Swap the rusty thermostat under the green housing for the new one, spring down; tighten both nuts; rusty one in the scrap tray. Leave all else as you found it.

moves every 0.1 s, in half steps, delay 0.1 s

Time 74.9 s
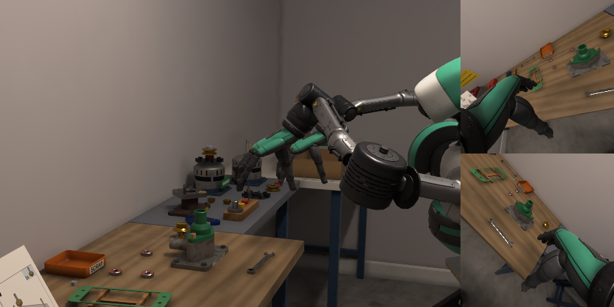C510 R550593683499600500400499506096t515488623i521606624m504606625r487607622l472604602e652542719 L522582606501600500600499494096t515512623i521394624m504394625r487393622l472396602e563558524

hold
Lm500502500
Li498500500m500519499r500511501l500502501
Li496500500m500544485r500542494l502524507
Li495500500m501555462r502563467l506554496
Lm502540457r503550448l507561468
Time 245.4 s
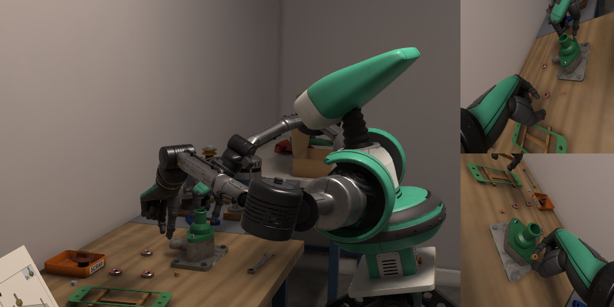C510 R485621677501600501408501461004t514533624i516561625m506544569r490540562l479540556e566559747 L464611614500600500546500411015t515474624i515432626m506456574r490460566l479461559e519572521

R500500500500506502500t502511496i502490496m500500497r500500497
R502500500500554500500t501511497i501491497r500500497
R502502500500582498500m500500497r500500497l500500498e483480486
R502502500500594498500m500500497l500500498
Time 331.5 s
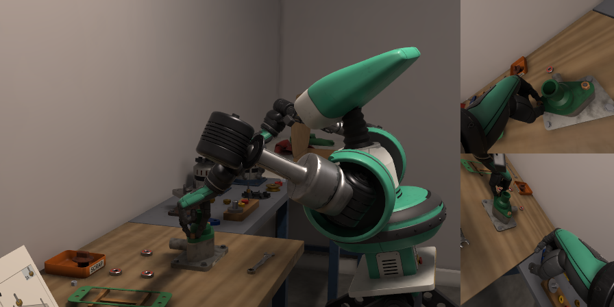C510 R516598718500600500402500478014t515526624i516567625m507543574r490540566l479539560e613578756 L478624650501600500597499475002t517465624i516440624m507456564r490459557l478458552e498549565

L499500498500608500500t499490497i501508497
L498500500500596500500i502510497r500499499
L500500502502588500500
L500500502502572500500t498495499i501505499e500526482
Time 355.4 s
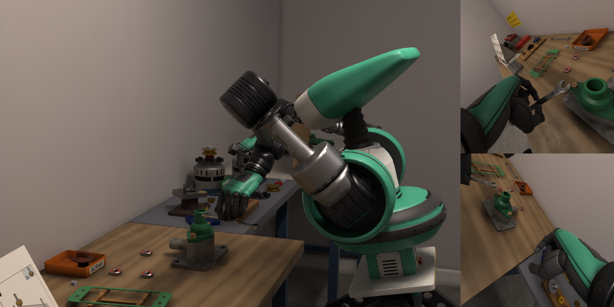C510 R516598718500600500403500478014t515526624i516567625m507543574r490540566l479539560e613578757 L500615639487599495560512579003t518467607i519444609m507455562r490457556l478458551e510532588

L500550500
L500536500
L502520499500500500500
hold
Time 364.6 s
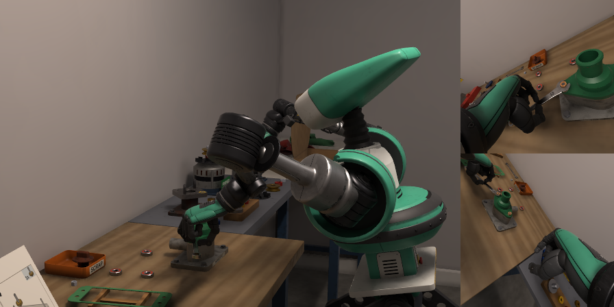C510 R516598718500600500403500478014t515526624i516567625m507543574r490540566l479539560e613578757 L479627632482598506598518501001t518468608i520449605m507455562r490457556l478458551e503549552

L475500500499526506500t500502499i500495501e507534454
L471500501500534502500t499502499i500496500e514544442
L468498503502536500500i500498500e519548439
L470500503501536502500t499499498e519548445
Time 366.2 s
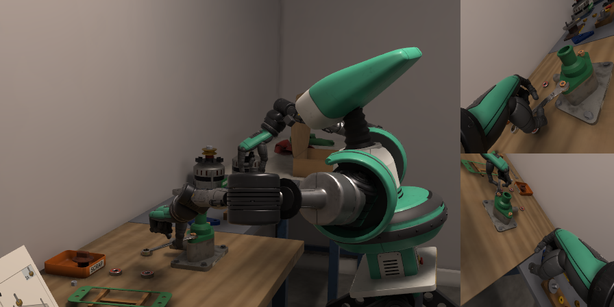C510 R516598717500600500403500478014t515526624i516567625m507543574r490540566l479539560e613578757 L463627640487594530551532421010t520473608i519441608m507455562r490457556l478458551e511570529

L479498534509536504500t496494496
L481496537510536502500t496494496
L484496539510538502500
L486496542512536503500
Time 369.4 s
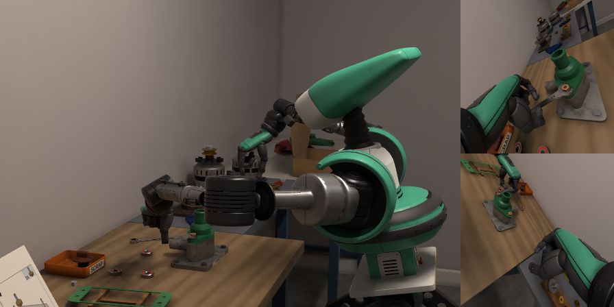C510 R516598718500600500402500478014t515526624i516567625m507543574r490540566l479539560e613578757 L460627649501597525518524405009t516472608i519441608m507455562r490457556l478458551e500573542

hold
hold
L498496510t498494495
L498496508t499495495
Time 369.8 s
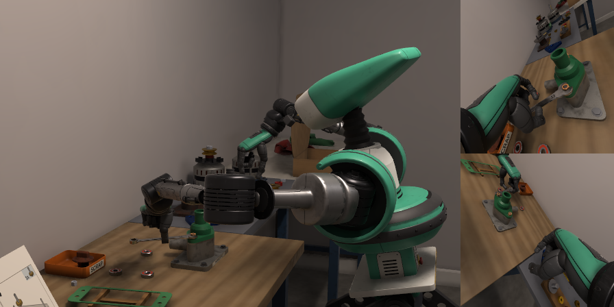C510 R516598718500600500403500478014t515526624i516567625m507543574r490540566l479539560e613578757 L459627649502597523519523404008t517471608i519441608m507455562r490457556l478458551e500573542

Lt499495496
L498496510
Lt499496497
Lt499497497
hold
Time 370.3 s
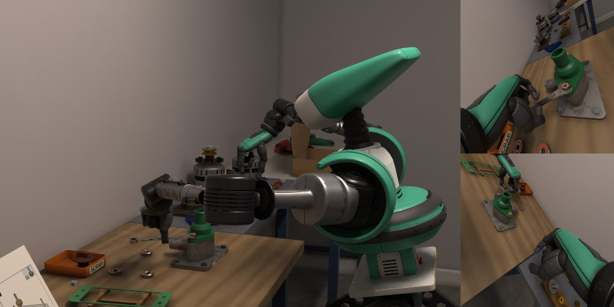C510 R516598718500600500403500478014t515526624i516567625m507543574r490540566l479539560e613578757 L459627649501597523519523404007t517470607i519441608m507455562r490457556l478458551e501573542

L498496510493500496500t499498497
L498498510481500493500
L498498510475498494500
L498498508475498494500t499499498
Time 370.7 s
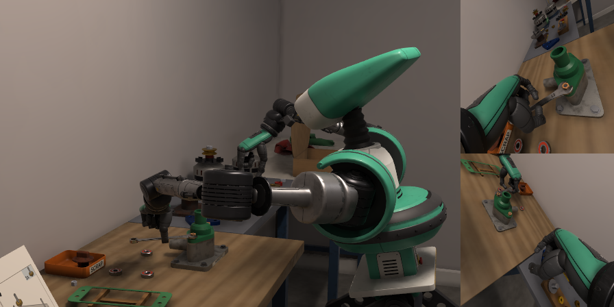C510 R516598718500600500402500478014t515526624i516567625m507543574r490540566l479539560e613578757 L459628648504599515519514403007t518470607i519441608m507455562r490457556l478458551e499572544

L500498508479500495500e490470535
L501498506483500494500
L501498506489498495500t500499499
Lt499498499i499502500m500501508r500502507l501502506
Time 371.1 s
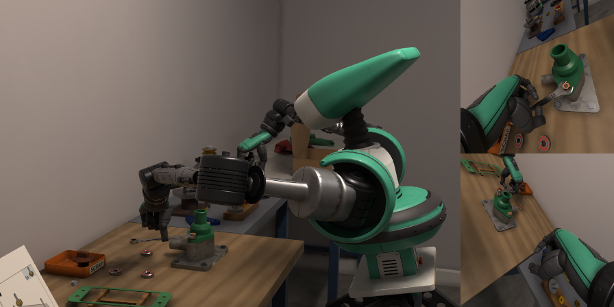C510 R516598718500600500403500478014t515526624i516567625m507543574r490540566l479539560e613579757 L459628648507600501519499402008t518471606i519441608m507455562r490457556l478458551e497566550

Lt500499500i500505500m500501512r501503510l501503509
Li500505500
L501498502i501505500
L502498500t500498499i500501499
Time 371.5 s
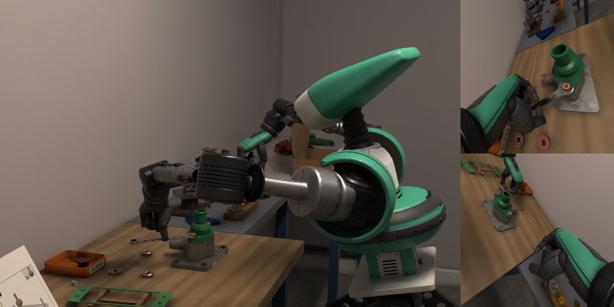C510 R516598718500600500403500478014t515526624i516567625m507543574r490540566l479539560e613578757 L459628648507600500520498402005t518471607i519445608m507456574r490460565l479461560e497566551

L502498499t500495498i500502498m500500499r500500499l500499499
L502498499t500493497i500504497m500500497r500500497l501500497
L502498499i501505497l501500497
Lm500500497r500500497l501500497
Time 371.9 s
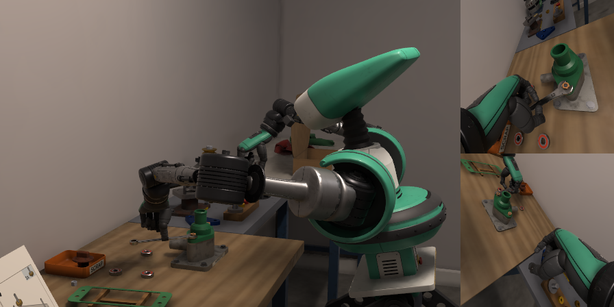C510 R516598718500600500403500478014t515526624i516567625m507543574r490540566l479539560e613579757 L459628648508600500520498402003t518468608i519445608m507456572r491460564l479461558e497566551

Lm500500497r500500497l500500497
Lm500500497
Lm500500497r499500497l500500498
Lm500500497l500499498
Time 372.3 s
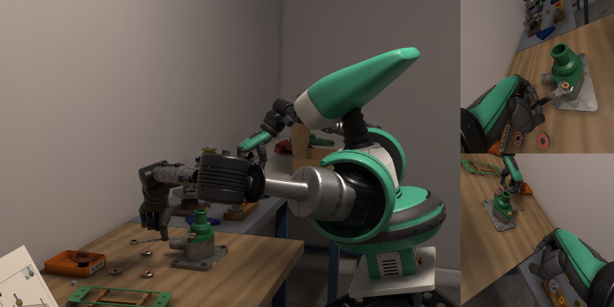C510 R516598718500600500403500478014t515526624i516567625m507543574r490540566l479539560e613579757 L459628647508600500520498402003t518468608i519444609m507456569r491460560l479461555e497566551

Lm500500497r500499497l500499498
L500498500
L500496498m500500497l500499498
L499496498r499499499
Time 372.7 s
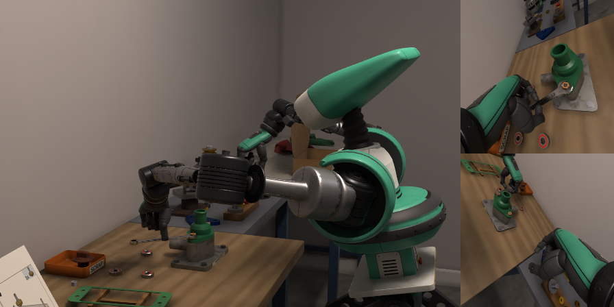C510 R516598718500600500403500478014t515526624i516567625m507543574r490540566l479539560e613579757 L459628647508600500520498402003t518468608i519444609m507456565r490459557l479460552e497566551

L497496497
L493498496m500499499r499499499l500499499
L489498493
L487498493
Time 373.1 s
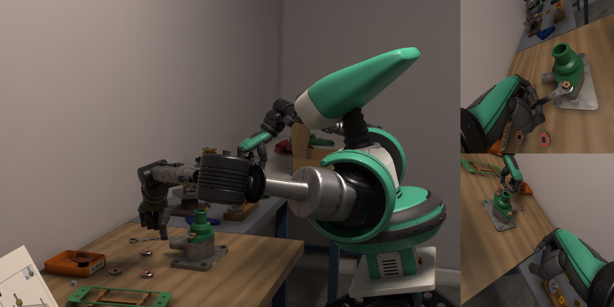C510 R516598718500600500403500478014t515526624i516567625m507543574r490540566l479539560e613579757 L459627647508600500520498402003t518468608i519444609m507455563r490458556l478458551e497566550

L485496494r500498500
L485492494
L487486493
L491468494
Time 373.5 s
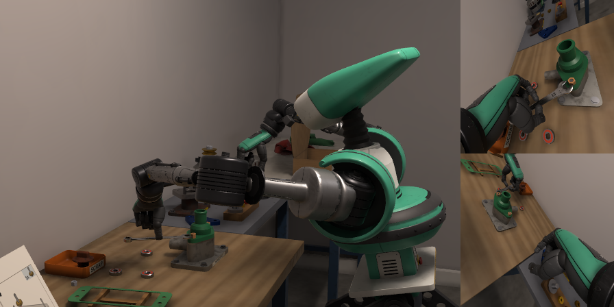C510 R516598718500600500403500478014t515526624i516567625m507543574r490540566l479539560e613579757 L455626645508600500520498402003t518468608i519444609m507455563r490457556l478458551e497567550

L497446497
L500430500e504476501
L502426500e507470504
L502436500e505476503
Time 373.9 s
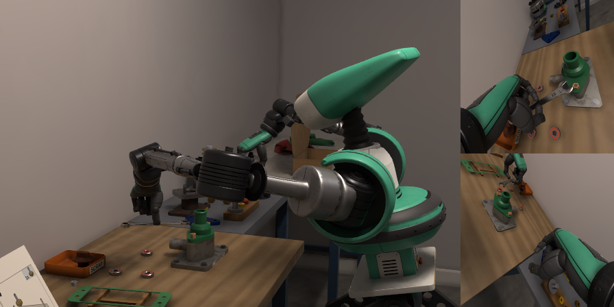C510 R516598718500600500403500478014t515526624i516567625m507543574r490540566l479539560e613579757 L455615645508600500520499402003t518468608i519444609m507455563r490457556l478458551e498564550

L500452500e503484505
L500472500e501492502
Le502496500
hold
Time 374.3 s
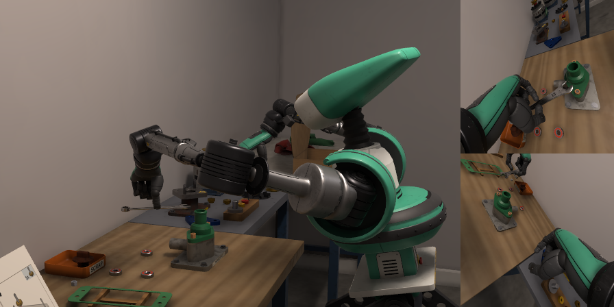C510 R516598718500600500403500478014t515526624i516567625m507543574r490540566l479539560e613579757 L455606645508600500520498402003t518468608i519444609m507455563r490457556l478458551e499560551

hold
hold
B500500495
B500500484
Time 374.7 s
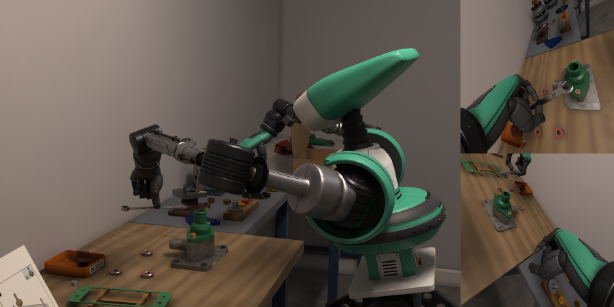C510 R516598718500600500402500478014t515526624i516567625m507543574r490540566l479539560e612579757 L455606645508600500520498402003t518468608i519444609m507455563r490457556l478458551e499560551

B500500470
B501499457
B501499445
B501499436
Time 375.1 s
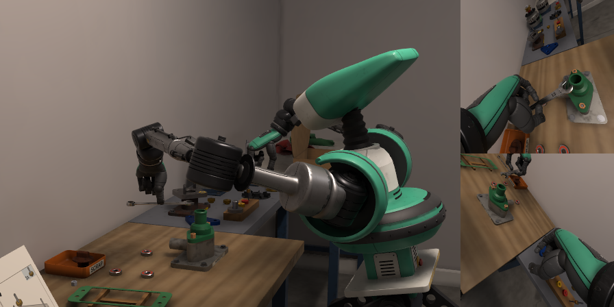C510 R525598726500600500401500488014t515526624i516567625m507543574r490540566l479539560e623579755 L457606659508600499510499401003t518468608i519444609m507455563r490457556l478458551e493560559

B500499429
B500499425
B500499423
Lt498496496 B501499424
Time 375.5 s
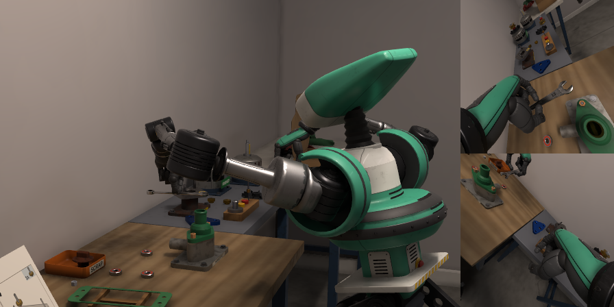C510 R548598739500600500400500509014t515526624i516567625m507543574r490540566l479539560e648579748 L467606689508600497489498401003t518468608i519444609m507455563r490457556l478458551e482560582

B501499428
B501500434
B500500443
B500499453
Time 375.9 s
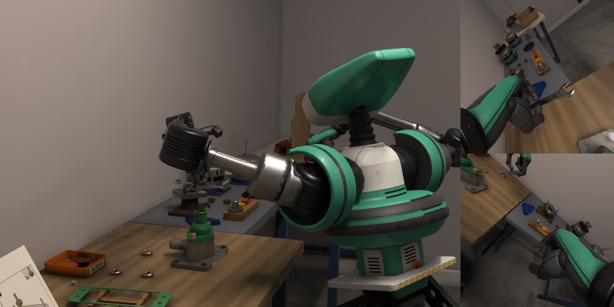C510 R572598748500600500404500529014t515526624i516567625m507543574r490540566l479539560e673579735 L482607715507600496469498405003t517467607i518444609m507455563r490457556l478458551e475560608

B500499466
B500500479
hold
hold
